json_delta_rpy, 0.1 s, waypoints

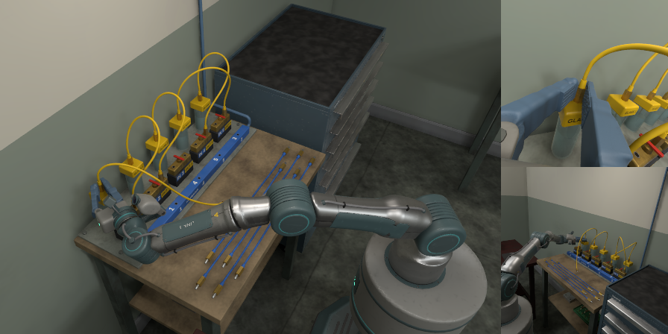R 889 286 151, 88 -47 1, -47 -88 1, 12. Base. Camera 175 866 1051, 30 -65 -70, -90 -44 3

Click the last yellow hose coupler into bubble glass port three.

{"arm": {"position": {"x": -0.4, "y": 1.5, "z": 2.7}, "rotation": {"roll": 0.2, "pitch": 0.1, "yaw": 0.2}, "grip": 0.34}, "base": {"forward": 0.4, "left": 0.5, "turn_left": 0.0}}
